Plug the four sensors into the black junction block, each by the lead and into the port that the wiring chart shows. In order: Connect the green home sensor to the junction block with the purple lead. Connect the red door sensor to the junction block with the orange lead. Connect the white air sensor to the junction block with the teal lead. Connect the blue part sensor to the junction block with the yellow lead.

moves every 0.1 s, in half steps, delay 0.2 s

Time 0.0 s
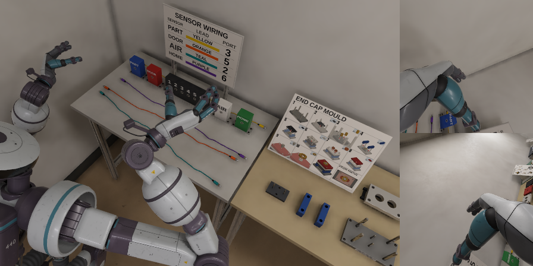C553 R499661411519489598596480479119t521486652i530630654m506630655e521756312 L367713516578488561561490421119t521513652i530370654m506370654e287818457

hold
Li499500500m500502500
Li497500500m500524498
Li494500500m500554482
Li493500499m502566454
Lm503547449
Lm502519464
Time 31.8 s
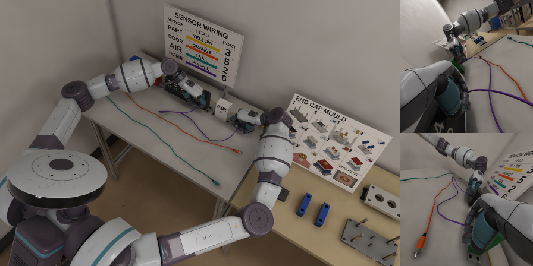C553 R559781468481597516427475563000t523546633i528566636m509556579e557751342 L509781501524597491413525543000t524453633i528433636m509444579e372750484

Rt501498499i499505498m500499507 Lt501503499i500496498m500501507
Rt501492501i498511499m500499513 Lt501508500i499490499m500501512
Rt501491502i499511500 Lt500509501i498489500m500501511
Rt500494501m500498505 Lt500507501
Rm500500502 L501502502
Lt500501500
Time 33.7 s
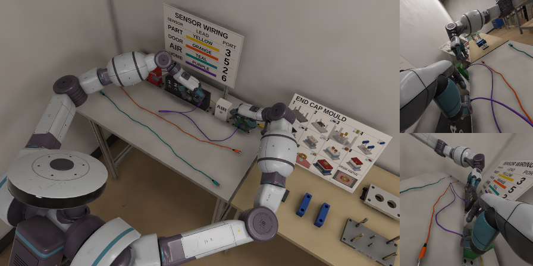C553 R558767463484597519432475569008t524538634i527579636m509554593e560746333 L499765502527596498411526537008t524462633i526421635m509446593e358742485

R500514480504532494500 L403498548516468487500e371500483
R500514480505534496500 L405498547516468487500e377498476
R500514478505534496500 L406496544518470486500e384496471
R500510478505532496500 L404496545518470486500e383496465
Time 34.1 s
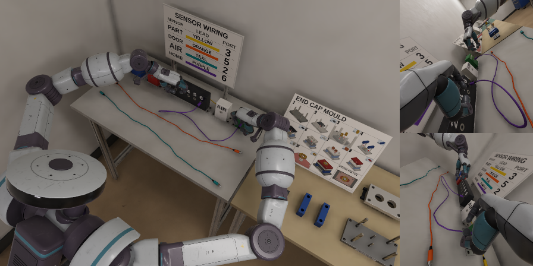C553 R558769459493597523449477583008t524538634i527579636m509554593e563746318 L480764512535592516407532519008t524462633i526422635m509446593e331742482

R500512478504532494500e505486441 L405496547516468487500e392498461
R500512480504534494500e503482446 L405496547516468487500e400500458
R499512481504534494500e501484452 L405502547513468490500e410502458
R498514481504532494500e500490459 L403510548508468492500e419504458
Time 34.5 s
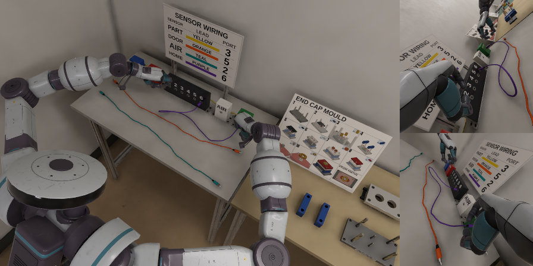C553 R559771455503596526470476592008t524538634i527579636m509554593e564743306 L460762523538585535408540503008t524462633i526422635m509446593e309741474

R500512480504532494500 L404516550501468497500
R501512482504532494500 L406522549496468500500
R498514481503534492500 L407526548492468501500
R499512483503534492500 L406528549490468502500
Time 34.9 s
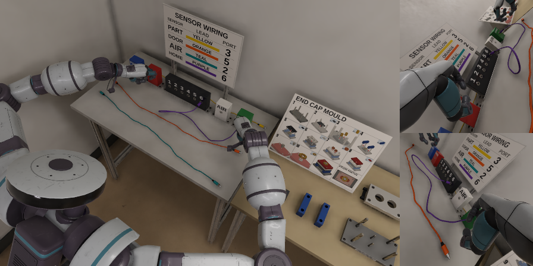C553 R559773451513595527491474596008t524538634i527579636m509554593e564741299 L440765533532584545411543483008t524462633i526422635m509446593e294742466

R498514481504534494500 L404528550491468504500
R501514482504534494500 L406528549491468504500
R499514483503532492500e500502500 L407528546491468504500
R499512483501532493500 L407528546491468504500e470494476
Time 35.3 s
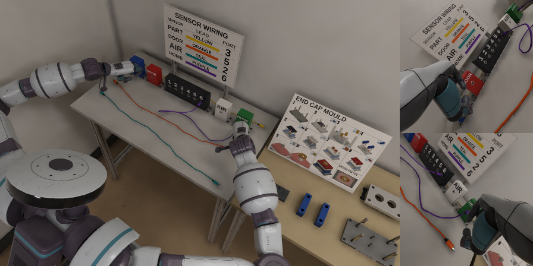C553 R559776447523594525513471595008t524538634i527579636m509554593e564743295 L420771543521587545417540460008t524462633i526422635m509446593e285743460

R499510483502532495500 L413526546491470504500e474492479
R498508486502530495500 L420522542490472502500
R500510489502524495500 L434520534493476503500
R501508491500518496500 L450514526494482502500
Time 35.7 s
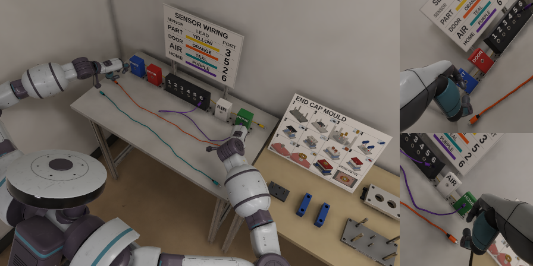C553 R559778443532592521532468589008t524538634i527579636m509554593e564744296 L401776552510591541428535441008t524462633i526422635m509446593e279742455

R500506494498510496500 L471508514
R499502498499504498500 L487504505501496502500
L498500501
hold
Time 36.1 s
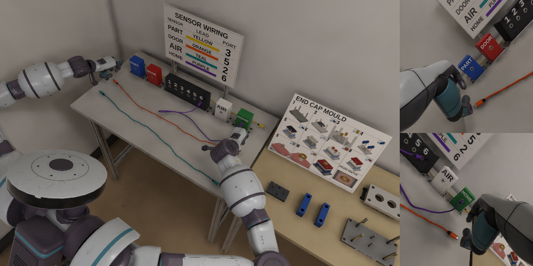C553 R559779442536591519539467586008t524538634i527579636m509554593e564745298 L393778556506592540432533434008t524462633i526422635m509446593e278742454

hold
hold
L502500499
hold
hold
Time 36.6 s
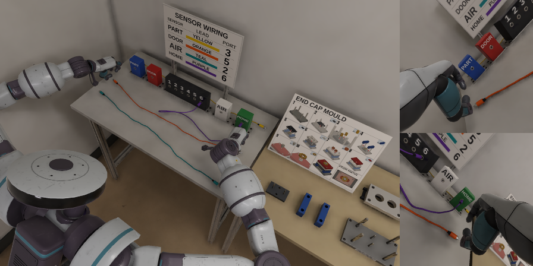C553 R559779442536591519539467586008t524538634i527579636m509554593e564745298 L394778556505591540433533434008t524462633i526422635m509446593e278742454

hold
R496508502495500504500 L504508498494500502500
R495516504491500508500 L506516498487502505500
R492524508486498513500 L509526496482502508500
R489530509481498517500 L512532493479504511500
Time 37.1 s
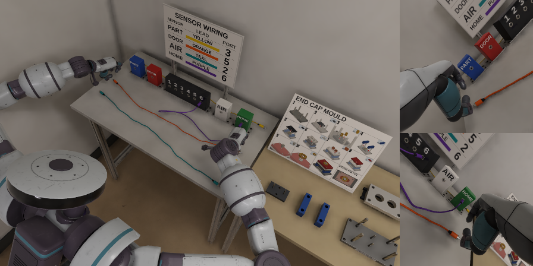C553 R559781442533593516540471587008t524538634i527579636m509554593e564744300 L394780555504593537432529433008t524462633i526422635m509446593e279743455

R488534507480498519500 L511534491477504512500
R486534508480498519500 L511532491475504513500
R490530507483498516500 L510530493479504511500
R492524508486500513500e499494529 L510524493482502510500
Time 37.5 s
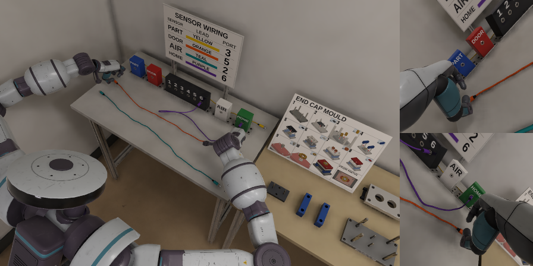C553 R556788443521598504541488590008t524538634i527579636m509554593e564745306 L396787553497598521428512431008t524462633i526422635m509446593e285743460

R495524504492500508500e500496515 L505524496e515496509
R498524501497500503500 L502524499496500502500
R499520498 L499520498
R500514500 L499514498
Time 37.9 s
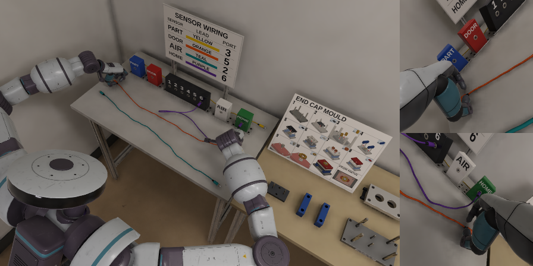C553 R554793444515599497541497591008t524538634i527579636m509554593e564744309 L397792552493599513427504431008t524462633i526422635m509446593e288743463

L500506500
Ri499500500
hold
Li500499500
Rt501502500i500499501 Lt500499500i500501500
Rt500505500i500496501 Lt500495500i500504500
hold
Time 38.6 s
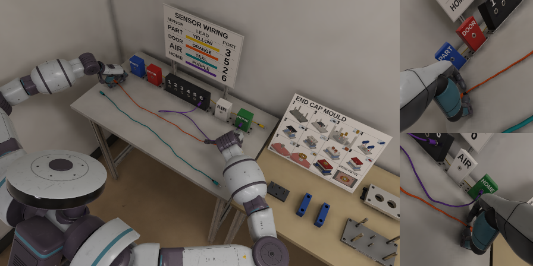C553 R554794444515599497541496591007t524538633i526578635m509554593e564745309 L397794552493599513427504432008t524462633i526422635m509446593e288744462

Rt500504500i501495500 Li500504501
Ri500495500 Lt500497500i500504501
Rt500503500i500495500 Li500504501
Rt500503500i500496501 Lt500497500i500504500
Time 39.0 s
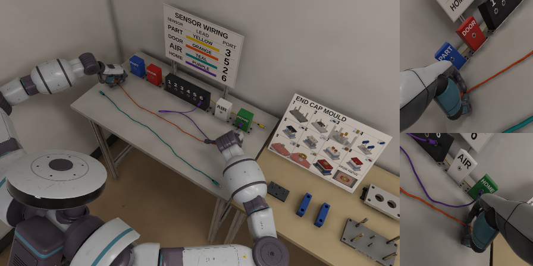C553 R554794444515599497541496591000t524543633i527572635m509554593e564745309 L397794552493599513427504432001t524457633i527427635m509446593e288744462

Rt500504500i500496501 Lt500496500i500505500
Rt500504500i500496501 Lt500496500
Rt500501499i500499500 Lt500501500i500499501
Rt501505497i501496498m500500498 Lt501497498i501502499m500500499
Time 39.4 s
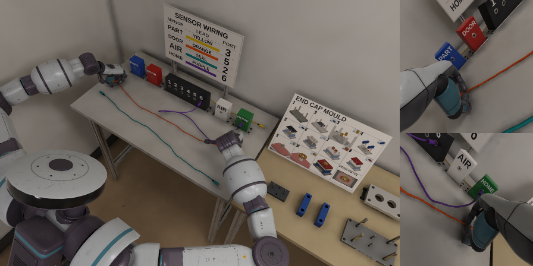C553 R554794444515599497541496591000t524546634i527568636m509554593e564745309 L397794552493599513427504432000t524454634i527431635m509446593e288744462

Rt501507496i501493496m500499496 Lt501494497i501505498m500500496
Rt501508497 Lt501493496i501507497
R499500498t501507497m500500496 L500498500t501494497m500500496
R499492498m500500496 L500490500t501495498i501505498m500500496
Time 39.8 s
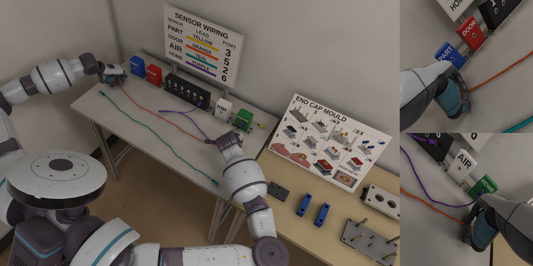C553 R554794444515599497541496591000t524547633i527568635m509553589e564745309 L397794552493599513427504432000t524453633i528432635m509446589e288744462

R500482500t501503499i501496499m500500496 L502480499t500498499i500502499m500500496
R498472501m500500496 L502470499m500500496
R496464502 L504464498m500500497
R496460502m500501498 L502460499m500499497
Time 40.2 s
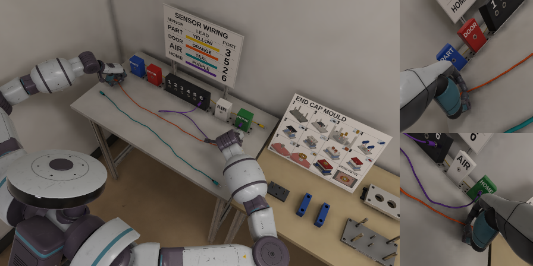C553 R554791444515599497541496591000t524547633i528568636m509554584e564744309 L397790552493599513427504432000t524453633i527432635m509446585e288743463

R499472503 L502472499
Rm500501499
R500500500
R500500500
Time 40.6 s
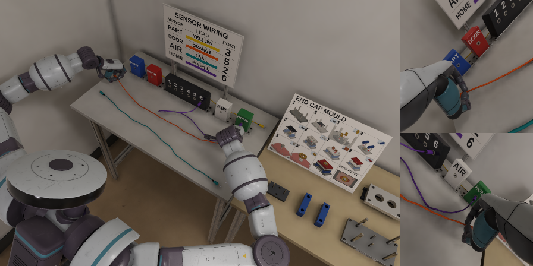C553 R554786444515599497541496591000t524547633i528568636m509555582e564742310 L398785551493599513427504432000t524453633i527432635m509445582e289742463

R498498501500498500500 L502498499500502500500
R489490509504492498500 L507490497504508498500
R477482518507486497500e500492504 L515482494507514497500
R464472528511478495500e500490504 L519472490509522496500
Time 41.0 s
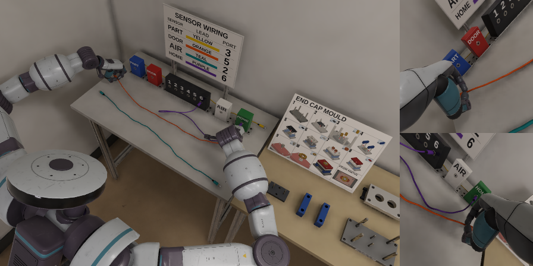C553 R553785445515599498539496592000t524547633i528568636m509555582e564742310 L398784551494599514426505433000t524453633i527432635m509445582e289742463

R457466536512470493500 L525464487513528495500
R452460540515468494500 L529460486515530494500i501503499
R450462541517466493500t501504498i501495497m500500499 L531462485514532492500t501496499m500500499
R452462540517466493500t501505498m500501498 L531460485512532493500i501504498m500500498
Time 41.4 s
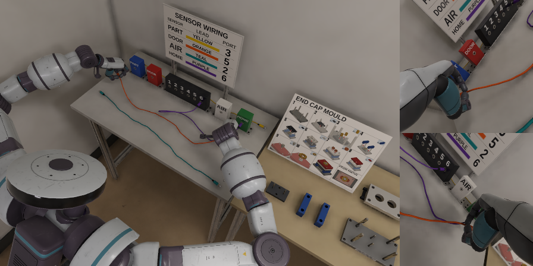C553 R545778452519598510521486597000t524547633i528568636m509555582e564741313 L403777549500597523415512448000t524453633i527432635m509445582e288742462

R452462540517466493500i501494497m500501498e498496516 L531460485512532493500t501497499i500503498
R451462543517466495500t501506497m500500498e499494513 L531460485514532492500m500500501
R451462543517466495500t501507497i501493496 L531462487514532492500t501496498i501504498
R453462542516466496500m500500499 L531462487512532493500i501505498e509492507
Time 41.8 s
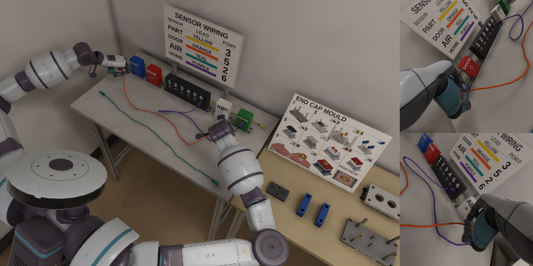C553 R534770462520595525496475597000t524547633i528568636m509556580e564741316 L410769546511594532407521471000t524453633i527432635m509445580e288742462

R453466542514466496500t501505498i500494497 L533468486508534494500t501495498
R447480544508464499500t501503499i500496498m500500502 L531482487503534497500i501506497
R444494548503464501500m500499504 L531500487496534500500
R443506550497464503500e488500564 L534512488490534502500t501493497i501507496m500500498
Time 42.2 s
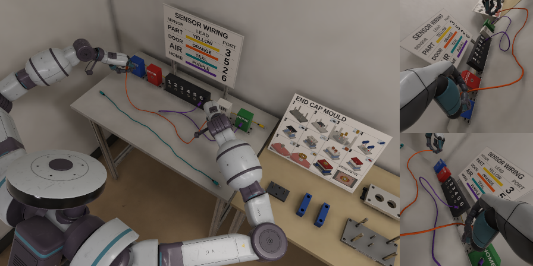C553 R524763471515591538472467590000t524548633i527568636m509556579e563740322 L417762543522591534403525495000t524453633i528432635m509445582e290741464

R446512551493464505500m500499503e485502567 L536516487488534503500t501496499i501504498
R445516549491464504500e481508573 L535518485486532504500t500497499i500503498m500500501
R442516548489464505500e475516584 L535518485486532504500
R440518549489464505500e471522586 L535520485486532504500t501497499m500501504
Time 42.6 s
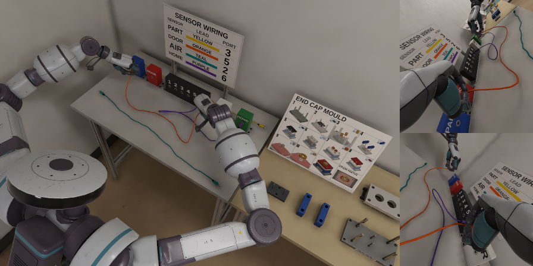C553 R512765481504593537450470581000t524547633i527568636m509554583e560741336 L425765540527594521404524517000t524453633i528432636m509445580e300743470

R441518551490464507500m500500502e466522588 L536518487486532504500e565506531
R446522553490464507500e459522593 L537522489484532504500e572504532
R453524553487466505500 L539528494484530504500
R474540550486476504500 L534542509484522504500t501496498i501505498
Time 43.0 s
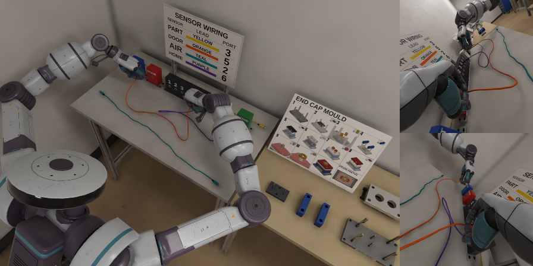C553 R499769492492595529432474568000t524547633i527568636m509554585e553745354 L432769536528596505410525537000t524453633i527432636m509446584e313745476

R495550545486488504500 L530550524485510506500
R512548534488498503500 L522548527488502507500t501495498i501506497m500499498
R514534522493500503500 L515534520493500505500
R508518509496500502500 L507516510496500502500t501493497i501507496m500499497
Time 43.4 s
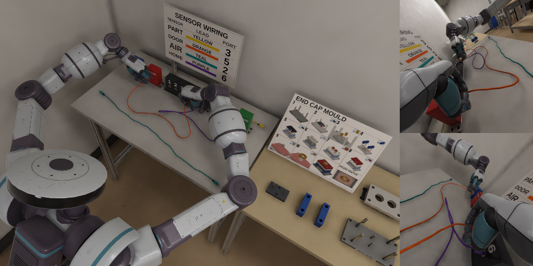C553 R497778501486597518425478562000t524547633i527568636m509554585e545750369 L438778539525597492414526543000t524453633i527432636m509445584e327749481

L501504502t501496498i501504497m500500497
R500498500499502498500m500500499 Lt501497499i501503498m500500498
Rm500501498 Lm500501500
Lm500500501
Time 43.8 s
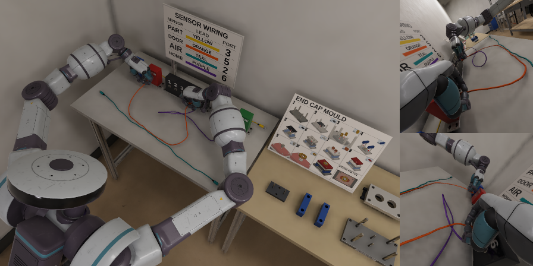C553 R498780502485598516425478563000t524547633i527568636m509554585e543751370 L439781540524596490413526543000t524453633i528432636m509445580e330750481

Rm500500498
hold
hold
R502500499
hold
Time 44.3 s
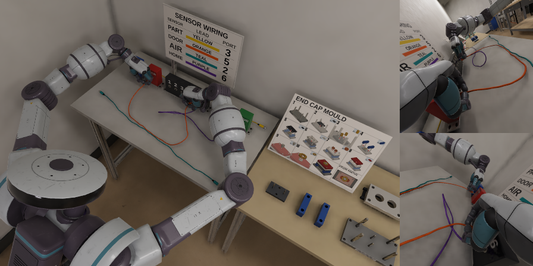C553 R498780502485598516425479563000t524547633i527568636m509555583e543751370 L439781540524597491413526543000t524453633i528432636m509445581e330750481

hold
hold
R501502502498500494500 L501500502
R501504506492500486500e490466517 L502502504501498502500
R501502508486502478500 L502502506
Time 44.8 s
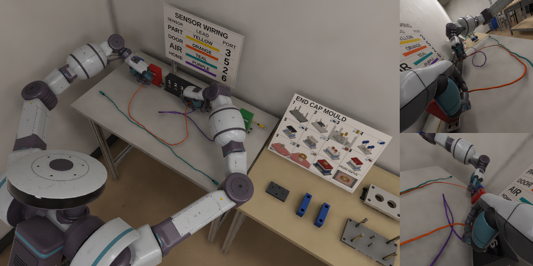C553 R498780502487598515425480563000t524547633i527568636m509554583e543750371 L439781540524597491413526543000t524453633i528432636m509445581e330750481

R501502508485502476500m500501499 L503502507500498500500
R501502508486502478500 L503502507500498500500
R504502509489502483500 L505502507
R504498509493502488500m500500501 L508500508500498500500
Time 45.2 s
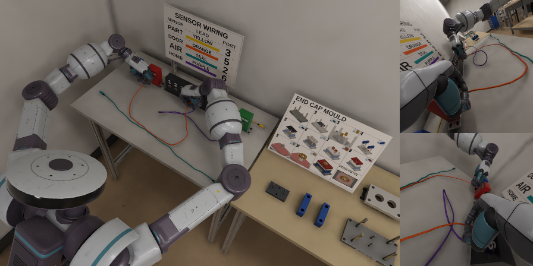C553 R499781503502600506424498565000t524547633i527568636m509555582e540742376 L439781542524597491413525541000t524453633i528432636m509445581e331749481

R507500510 L506500508
R506498508 L507498510
R507498510 L507496510
R507496510m500500499 L508496509i500504498
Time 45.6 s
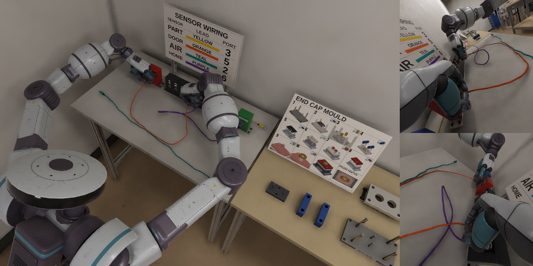C553 R500781504507600502425504566000t524547633i527568636m509555583e537739380 L441781543524597491412525541000t524453633i528432636m509445581e333749482

R507498512 L507496512t500496498
R510500513 L508498514t500495498i500505497m500500499e515488505
R514502513t500505498i501495497 L509498516t500494498i501506497m500500498
R515502515 L510502518t500494497i501507496
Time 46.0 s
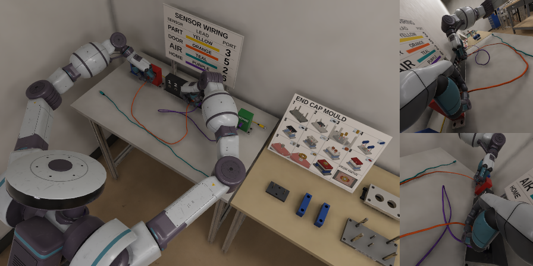C553 R501780506507600502424504565000t525547634i527568636m509555582e536739381 L441780544524597491412526541000t525453633i527432636m509445581e335748482

R516502517t499506497i501494496 L510502519t500493497
R516502517t500506497i501493496m500500499 L511502521m500499499
R502506506500500500500t500507497 L502506506500500500500
Ri502492495m500500498 L500504506
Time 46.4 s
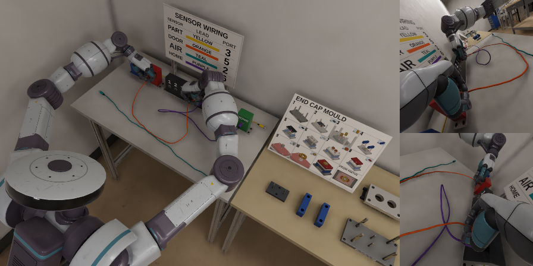C553 R502780507507600502424504565000t525547633i527568636m509555582e534739382 L442780545524597491412525541000t525453633i527432636m509445579e338748483

L500504506
L501500506500498500500
hold
R504502505
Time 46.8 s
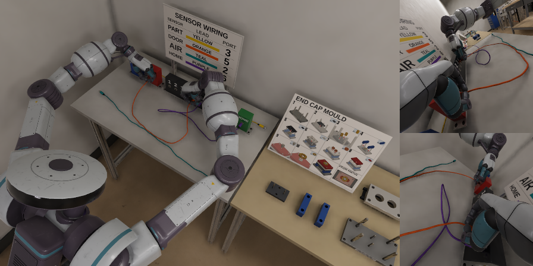C553 R502781507507600503424504565000t526547633i528568636m509555580e535739382 L442780545524597491413525541000t525453633i527432636m509444579e337748483

R503502503 L501500506
R500502500 L497498503
R495500493 L494498496
R495500493 L493498494
R496500495i500493496m500501499
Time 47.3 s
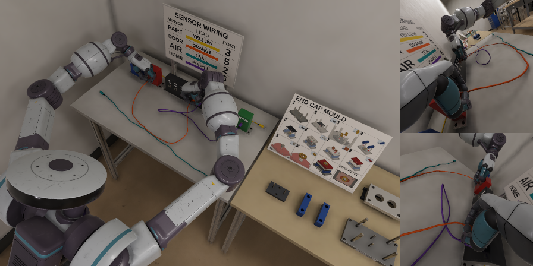C553 R502781507507600503424504565000t525547633i528568636m509555580e536739381 L442780545524597491412525541000t525452633i527432636m509444579e335748483

Rt501507497
hold
L499498498
hold
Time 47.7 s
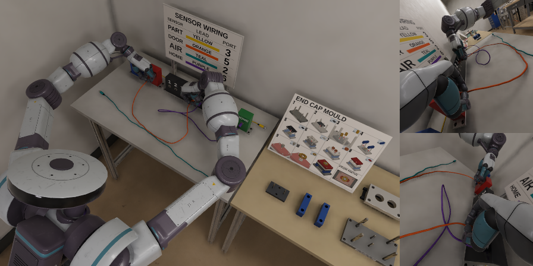C553 R501781506507600502424504565000t523548633i527568636m509556579e536739381 L442780545524597491412525541000t523452633i527432636m509444579e335748482

hold
hold
L499498498
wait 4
Rt501506497i501494496m500499501 Lt502494497m500501501
Rt501500499i500500498m500498505 Lt501500499i500500498m500502505
Rt501493500i499508499m500499510 Lt501507500i499493499m500501510
Rt501490501i499510499m500502509 Lt501510500i499490499m500498510
Ri499509501m500501508 Lt501509501i499491500m500499508
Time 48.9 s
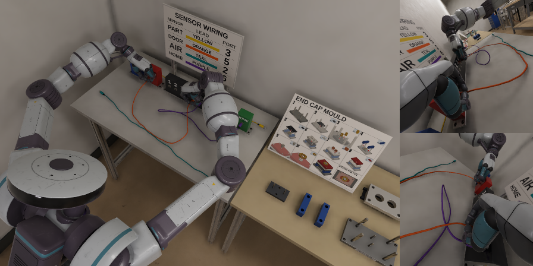C553 R501781506507600502424504565000t524546633i527570635m509554584e536739381 L442780545524597491412525541000t524454633i527430635m509446584e335748482

Rt500495500m500499505 Lm500500503
Lm500502503
hold
R499498498 L497498499
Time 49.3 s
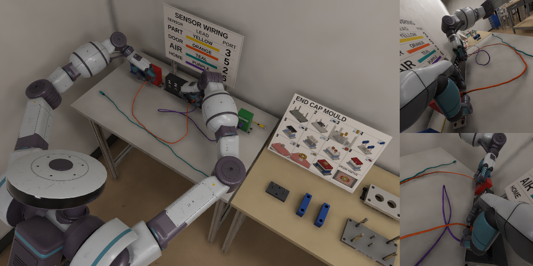C553 R501781506507600502424504565008t524538633i526579636m509554593e536739381 L441780545524597491412525541009t525462634i526421635m509445592e335748482

R496492495 L494494496
R496484495 L493484494
R497470497 L494472496
R497454493 L492456497
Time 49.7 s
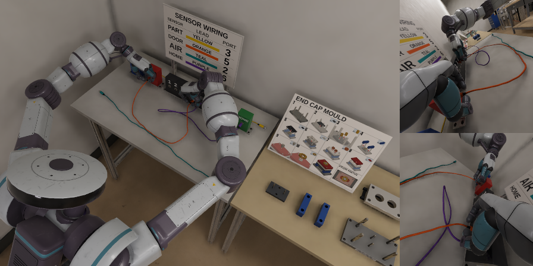C553 R500779505507600502424504565009t524537633i526579636m509554593e536739381 L441778544524597491412525541009t525463634i526421635m509446593e334748482

R494436485500502500500 L490438491500498500500
R497434467504508498500e525462468 L480434484504494498500e465474493
R508452442510520498500e552470428 L467450484509484496500e428478483
R521474422514530496500e570482399 L457472486514476492500
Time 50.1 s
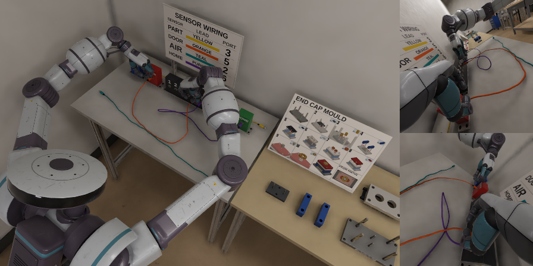C553 R500768502508600503426504567009t524537633i526579636m509554593e538733378 L438768542524597493412525539009t525463634i526421635m509446593e330744482

R527490415514532498500e570492388 L453486487516472491500
R527494419516532497500e561490387 L455496491516472491500
R526498422516534497500e552492391 L456498493515472489500
R526496422516534497500e542488395 L456498493517472489500
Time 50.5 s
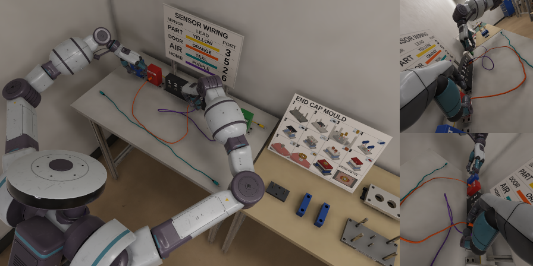C553 R504765486512599512442497582009t524537633i526579636m509554593e552730356 L430763540529595508407526525009t525463634i526421635m509446593e310743475

R525498420514532498500 L455498491518472490500
R525494420516532497500 L455496491518472490500
R527498419516532496500 L457498492518472490500
R527500421514534496500 L457498492516472491500
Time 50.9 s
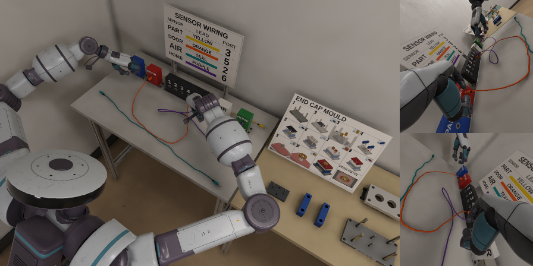C553 R510763470518596520463488592009t524537633i526579636m509554593e560729334 L421763540532591526405530509009t525463634i526421635m509446593e292742465

R526500422514534496500 L457498492516472491500
R527502419510534498500e512504421 L455500491513470490500
R528508417504536500500e509504429 L452506490509470492500
R527516415499536503500e506504437 L452514490504468494500
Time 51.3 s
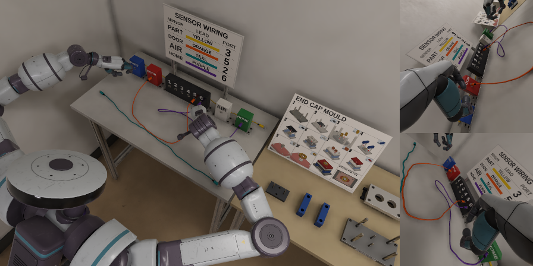C553 R515763453525594525486478597009t524537633i526579636m509554593e563731316 L412762539530585542407536493009t525463634i526421635m509446593e279741455

R528524417493536505500e503500445 L452522490498468496500
R528526417492536506500 L453524492493468499500
R528524417490536507500 L451526492491468499500
R528526417488536507500 L451530492489468500500
